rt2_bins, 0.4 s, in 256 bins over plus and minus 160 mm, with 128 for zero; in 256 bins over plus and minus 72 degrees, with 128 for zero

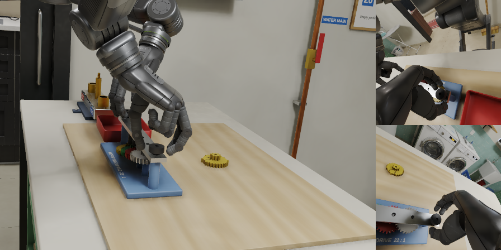R 436 -119 100, 0 -1 -100, 92 -38 0, 36, tips 15 22 124, 24 72 125, 6 72 125, -10 41 60, -22 40 54. L 441 105 101, 0 1 -100, 72 69 1, 36, tips 15 -21 124, 24 -72 125, 6 -72 125, -10 -41 61, -21 -40 55. Base. Camera 194 -827 355, 37 89 -28, 93 -36 10

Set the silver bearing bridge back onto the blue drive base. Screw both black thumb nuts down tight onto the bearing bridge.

0 127 127 128 128 128 206 162 128 128 128 128 128 128 129 127 128 128 128 129 128 128 129 128 128 128 128 127 205 163 128 128 128 128 129 128 129 128 128 128 128 129 128 128 129 128 128 128
